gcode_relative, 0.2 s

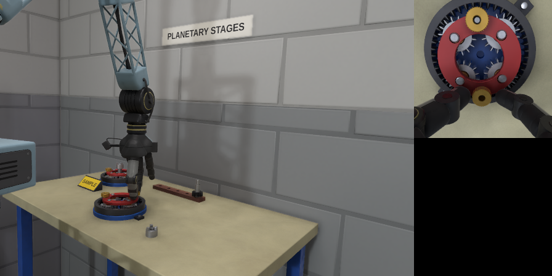R 582 -74 70, 0 0 -100, 94 33 0, 31, tips 0 -28 176, 30 124 157, 0 26 178, -30 125 157. Base. Camera -239 -569 348, 94 31 -11, 32 -95 5

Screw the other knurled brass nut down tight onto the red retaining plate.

G91 G1 X-0.2 Y-0.2 Z-0.3 A-0.4 B-0.1 C23.1 S31.2
